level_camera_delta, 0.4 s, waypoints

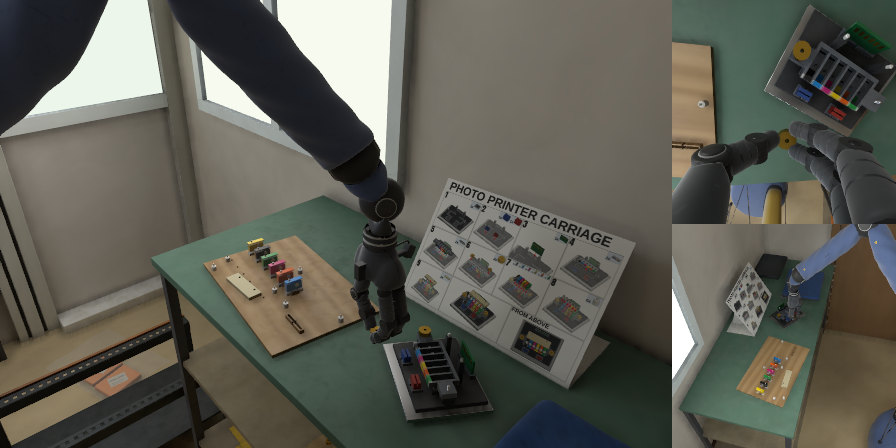R 72 626 760, -1 100 -3, 56 -2 -83, 10, tips 0 -17 175, 15 15 177, -15 17 178. Base. Camera 736, 0 47 88, 100 1 0

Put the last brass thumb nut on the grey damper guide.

R581504432499453499490t500518492i500486495m500483493 B500500500
